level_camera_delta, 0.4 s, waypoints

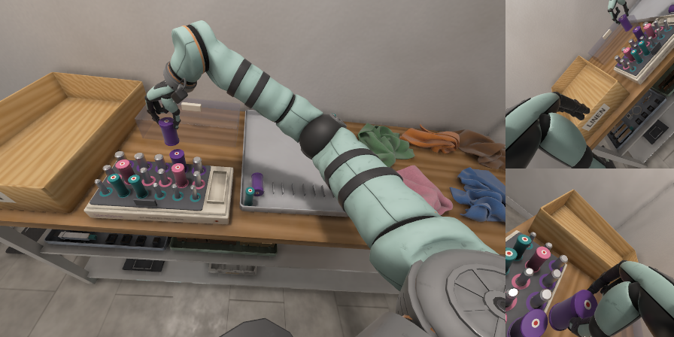R -185 303 414, 0 100 0, -96 0 29, 20, tips 13 17 104, 13 61 105, 5 37 53. L -537 204 24, 0 100 0, -6 0 -100, 81, tips 13 10 103, 18 -89 104, 3 -90 105. Base. Head -27 37. Camera 1298, 7 73 68, 100 -9 0

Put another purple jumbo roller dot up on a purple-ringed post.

R410510475501497500485t501511498i501489498m500500501 L500500500500500500500 B500500500
